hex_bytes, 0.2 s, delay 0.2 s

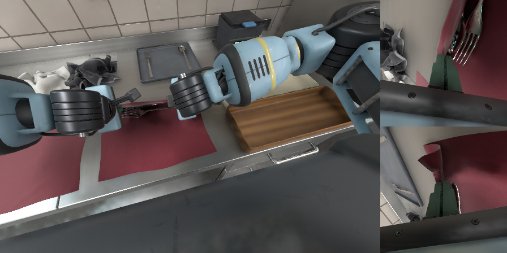R -37 357 337, -19 74 64, 19 67 -72, 2. L -232 346 292, -17 74 65, 19 68 -71, 2. Base. Head -14 57. Camera 387, 0 84 54, 100 0 0

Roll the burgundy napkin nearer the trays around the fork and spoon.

7FE8087D384B7FA7FDFC28057FF7C984A7FD803FBF800800800800800
